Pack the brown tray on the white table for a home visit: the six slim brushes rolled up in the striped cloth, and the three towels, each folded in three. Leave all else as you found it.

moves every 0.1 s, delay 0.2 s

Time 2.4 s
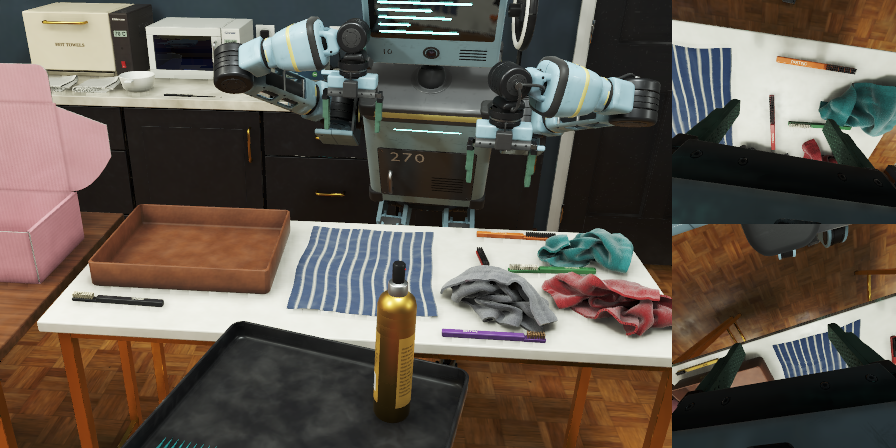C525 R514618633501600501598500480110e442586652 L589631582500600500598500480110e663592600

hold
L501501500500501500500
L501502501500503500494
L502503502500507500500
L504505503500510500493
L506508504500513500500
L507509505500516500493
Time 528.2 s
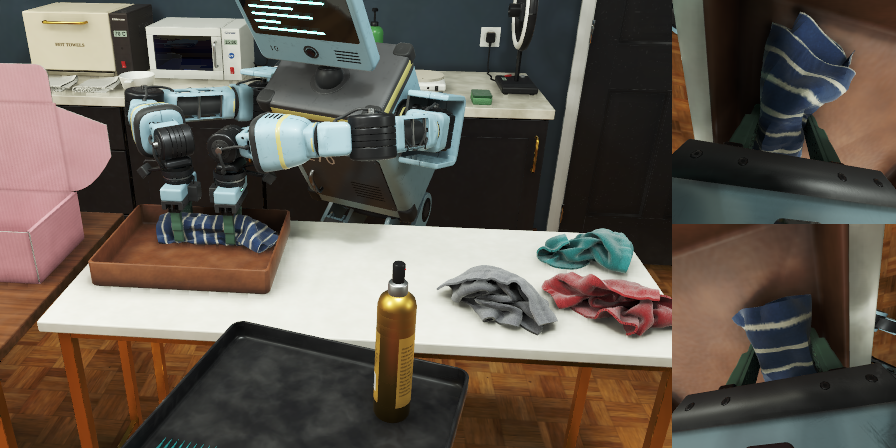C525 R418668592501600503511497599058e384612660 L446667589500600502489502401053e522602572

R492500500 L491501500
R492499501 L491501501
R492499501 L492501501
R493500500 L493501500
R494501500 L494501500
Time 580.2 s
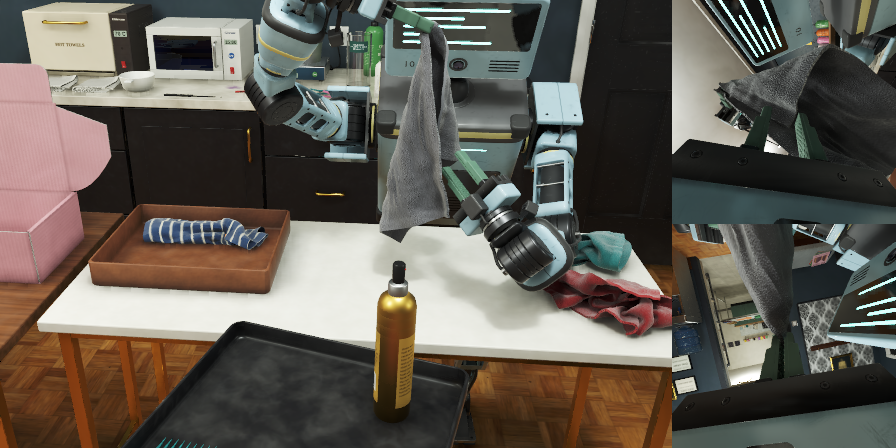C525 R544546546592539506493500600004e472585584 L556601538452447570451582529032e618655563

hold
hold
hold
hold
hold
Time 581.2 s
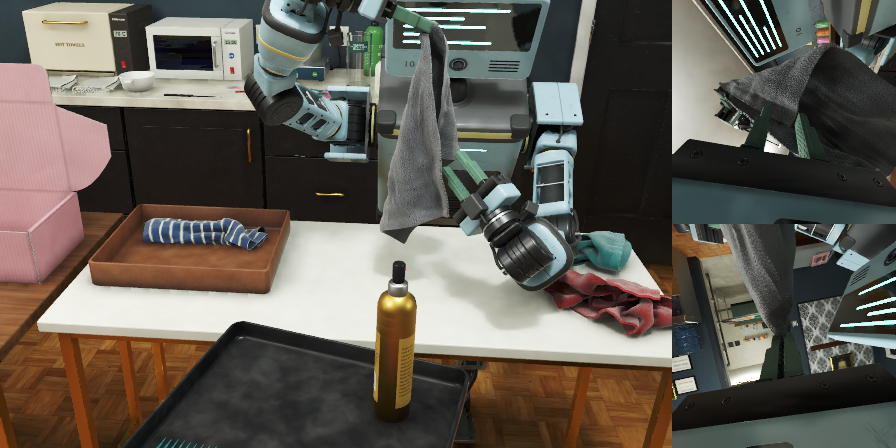C525 R544546546592539506493500600004e472585584 L556601538452447570451582529032e618655563

hold
hold
hold
hold
hold
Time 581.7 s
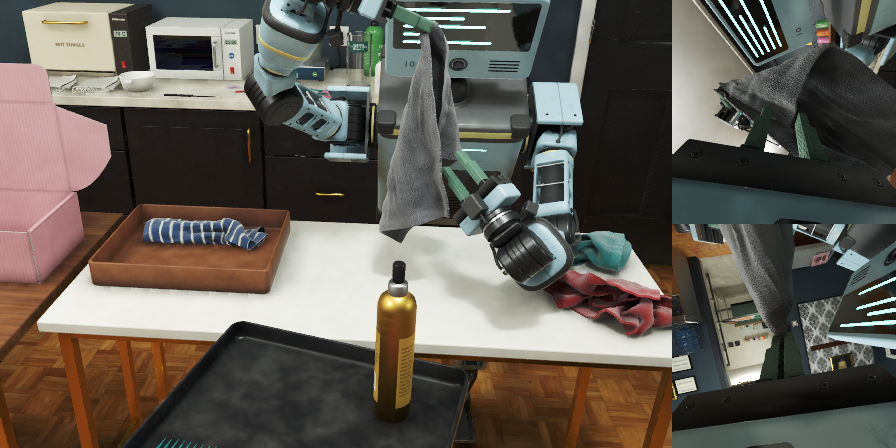C525 R544546546592539506493500600004e472585584 L556601538452447570451582529032e618655563

hold
hold
hold
hold
hold
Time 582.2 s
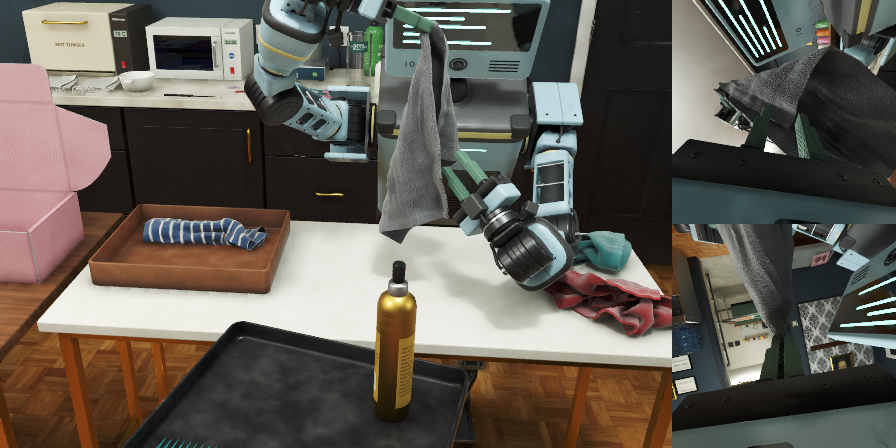C525 R544546546592539506493500600004e472585584 L556601538452447570451582529032e618655563

hold
hold
hold
hold
hold
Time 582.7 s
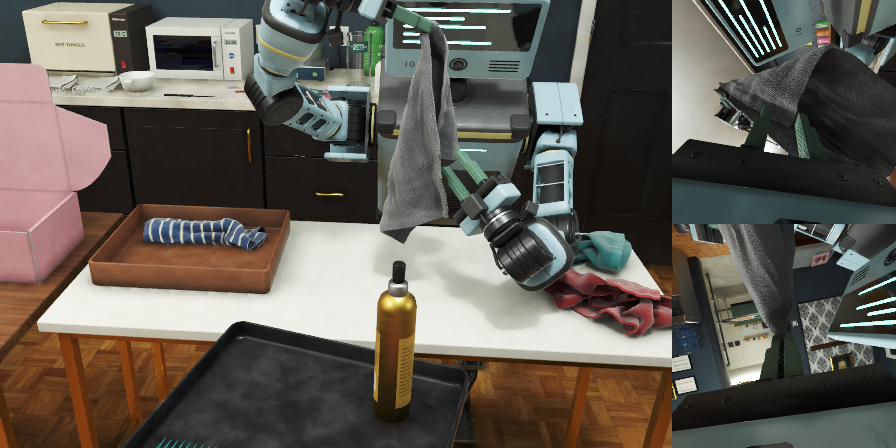C525 R544546546592539506493500600004e472585584 L556601538452447569451582529032e618655563

hold
R502500493 L502505493
R502498493 L502503493501500500503
R502495493 L502499494
R502493495 L503494495501500500503
R502489497 L502488496
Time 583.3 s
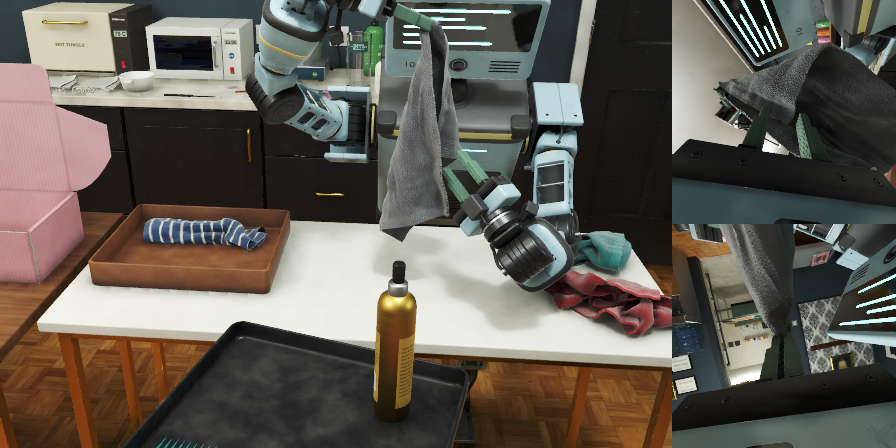C525 R544545546592539506493500600004e473584584 L556601537452446569451582529035e618655563

R501487498 L502485498500500500503
R500486499 L501483500
R500486500 L501483500500500500504
R500486500 L501484500
R500486500 L501485499500500501503e494492500
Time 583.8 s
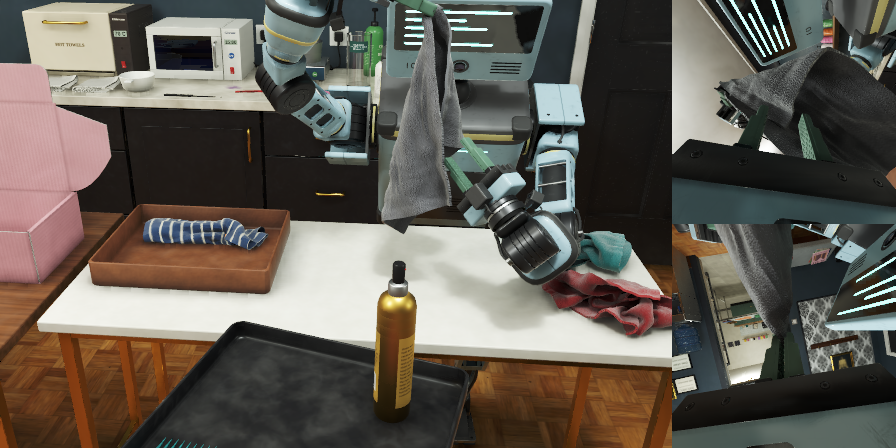C525 R545538545592539506493500600004e478579585 L557594536452446569452582530045e618652562

R500486499 L501485499e493492500
R500486499 L500485500500500500503
R500487500 L501485499
R501486500 L501485499500499500503
R500487499 L500487499
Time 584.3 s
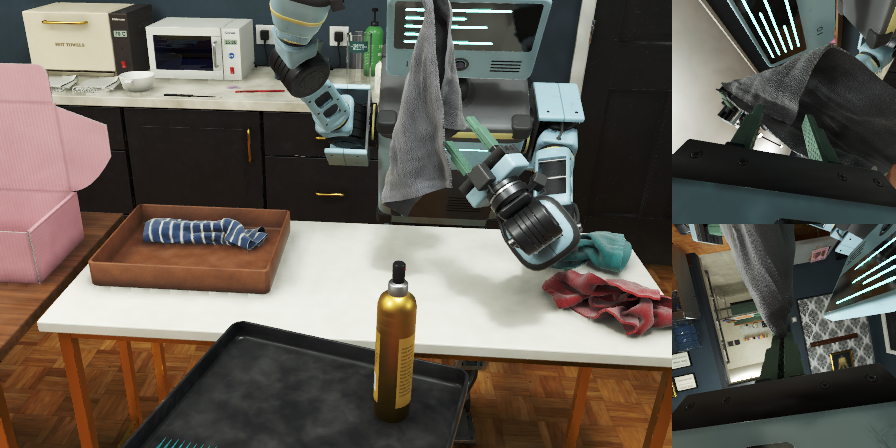C525 R545530545592539506493500600004e485571587 L558586536452446569451582530051e616648561

R500489499 L501489500
R500493500 L501492499
R501496500 L500495499
hold
R500499500
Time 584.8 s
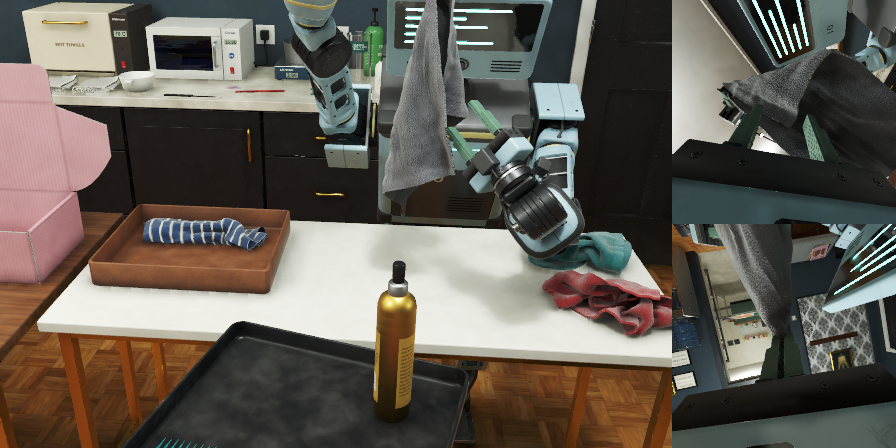C525 R545525545592539506493499600004e496562591 L558579535451446569451582530054e616644560

hold
hold
hold
hold
R500501499e503499501
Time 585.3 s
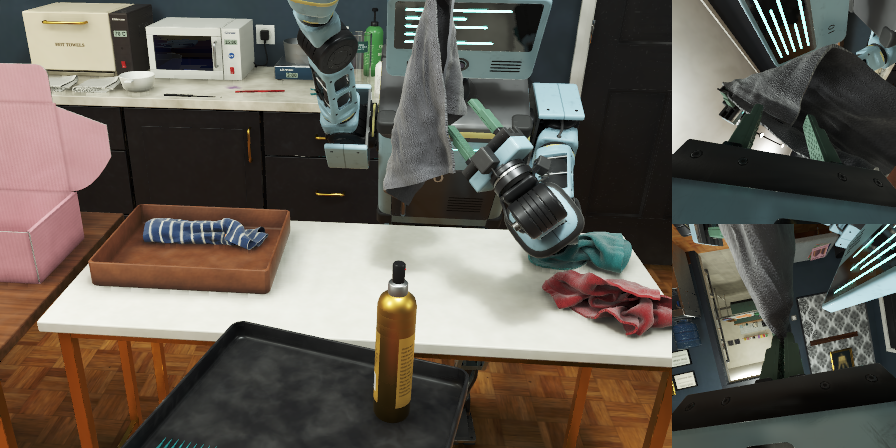C525 R545524545592539506493500600004e499560593 L558579535451446569451582530054e616644559

L501501499
hold
hold
hold
hold
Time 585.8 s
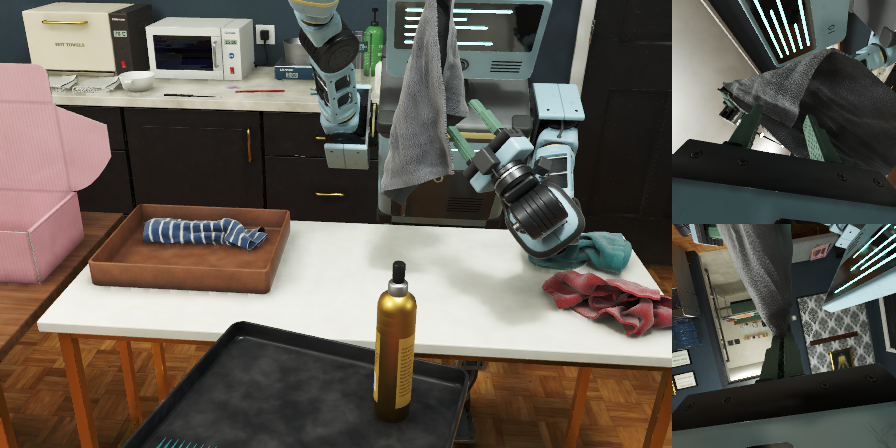C525 R545524544592539506493500600004e500559593 L558579535451446569451582530054e616644559

hold
L499500501
L497500502
L495500503
L493500504
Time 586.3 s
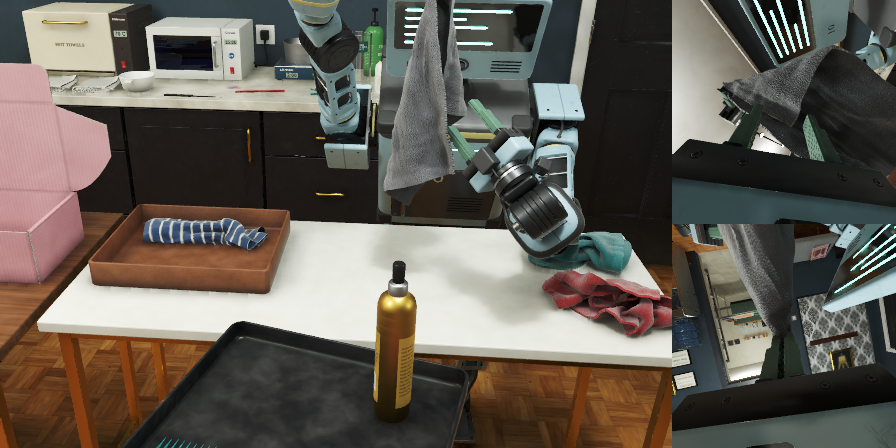C525 R545524544592539506493500600004e500559593 L558579535451446569451582530054e616644559

L492499506
L492499506
L494498505
L495496503
L496492502
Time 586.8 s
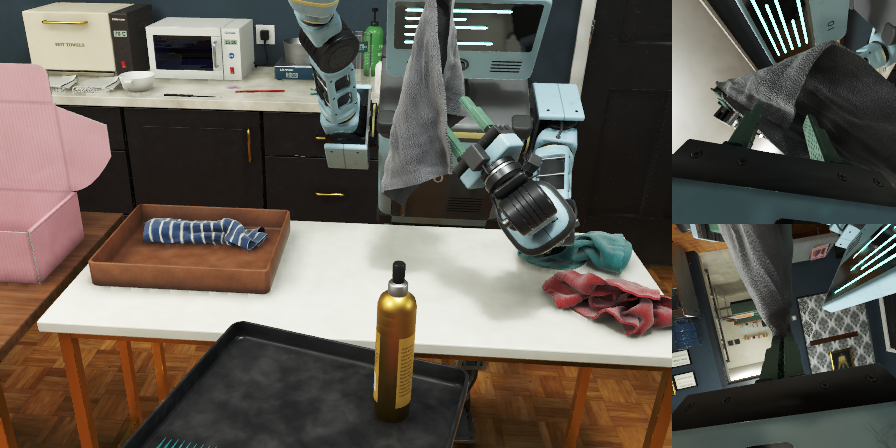C525 R545524544592539506493499600004e500559593 L554579538451446569451582530054e614645560

L497490502
L498488501
L499487501
L499488501
L499490500
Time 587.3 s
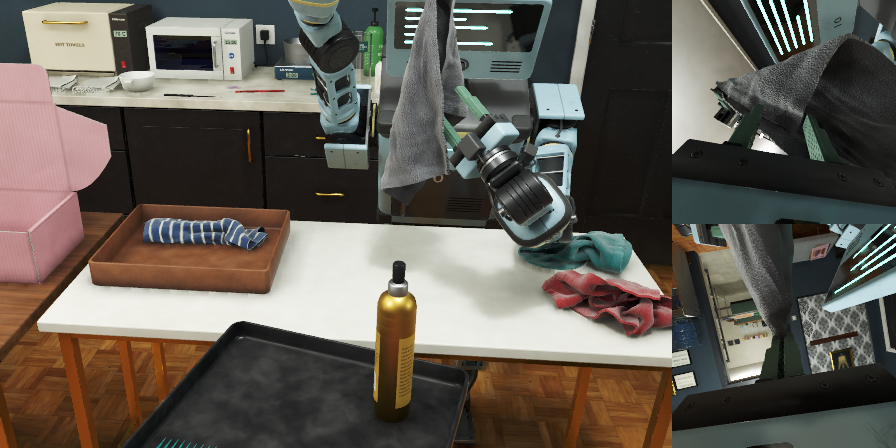C525 R545524544592539506493499600004e500559593 L553574539451446569451582530054e612642560

L499492500
L500494500
L500497500
hold
hold
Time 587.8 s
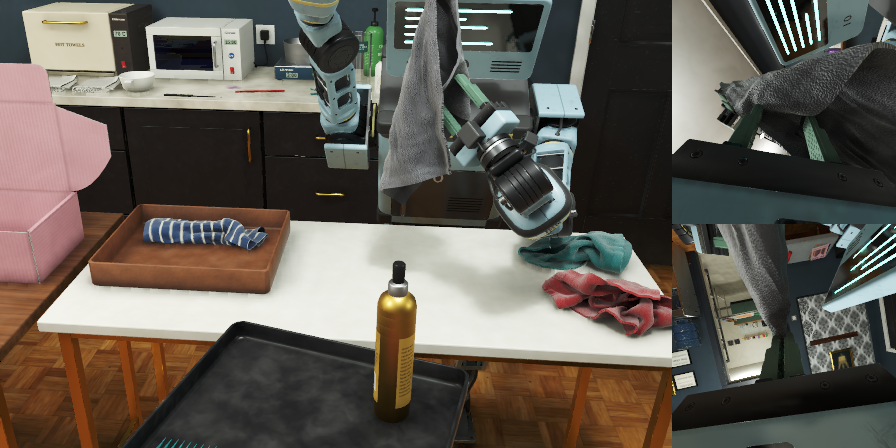C525 R545524544592539506493499600004e500559593 L552569539451446569451582530054e612639559

hold
hold
L500502500
L501504500
L501506500
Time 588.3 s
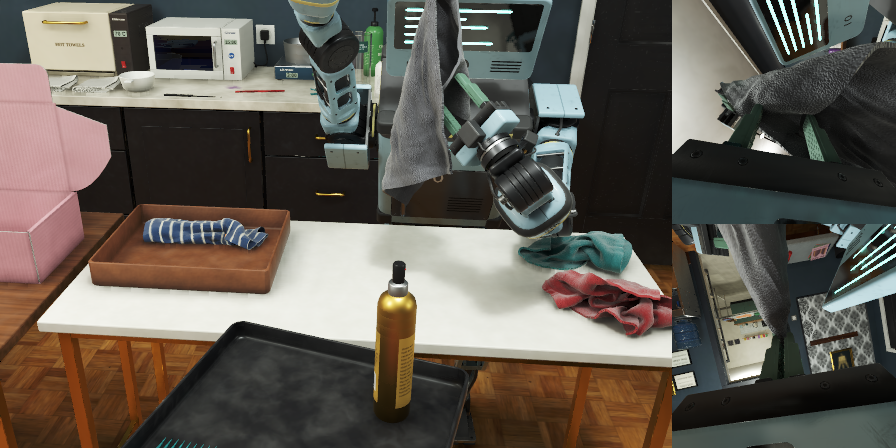C525 R545524544592539506493499600004e500559593 L552569539451446569451582530054e611639559

L501508499500500500503
L501510499
L501511499
L501511500
L500510500
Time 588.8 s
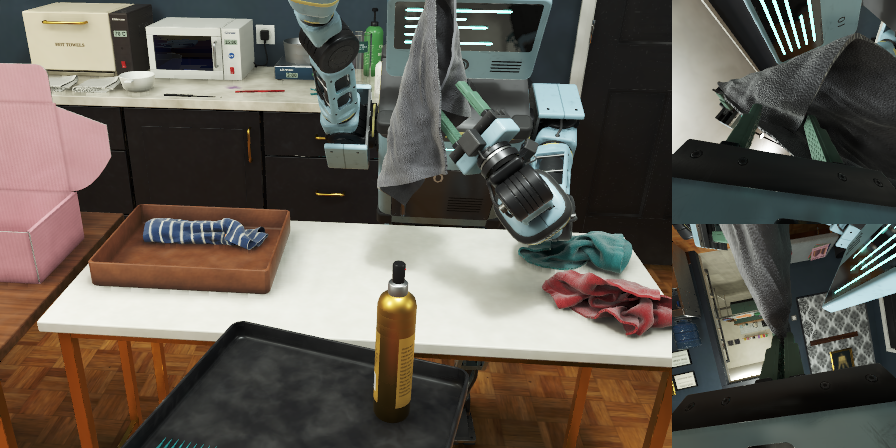C525 R545524544592539506493499600004e500559593 L553573539451446569451582530057e612641560

L499508501
L498506502
L497504503
L495501504
L494499504
